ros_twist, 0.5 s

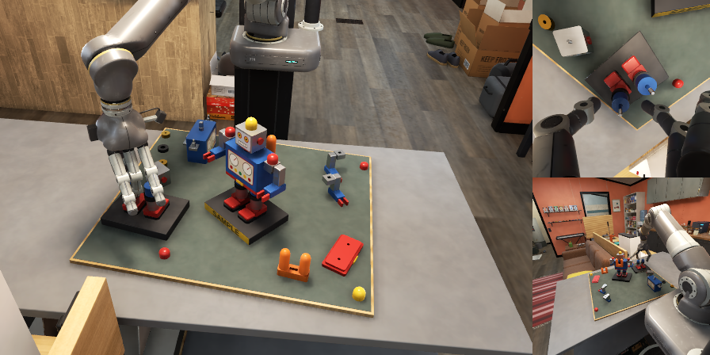R 715 -277 129, 1 -1 -100, 82 57 1, 69, tips 0 -47 176, 30 125 157, 0 45 178, -30 124 157. Base. Camera 1499 43 752, -80 -1 -60, -4 100 5

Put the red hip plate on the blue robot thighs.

twist: {linear: {x: -0.027, y: 0.092, z: 0.122}, angular: {x: -0.02, y: -0.03, z: 0.13}}
gripper: {position: 0.070}
thumb: {thumb_x: 0.000, thumb_y: 0.000, thumb_z: 0.000}
index: {index_x: 0.000, index_y: 0.000, index_z: 0.000}
middle: {middle_x: 0.000, middle_y: 0.000, middle_z: 0.000}
ring: {ring_x: 0.000, ring_y: 0.000, ring_z: 0.000}
cmd_vel: {linear: {x: 0.000, y: 0.000}, angular: {z: 0.000}}
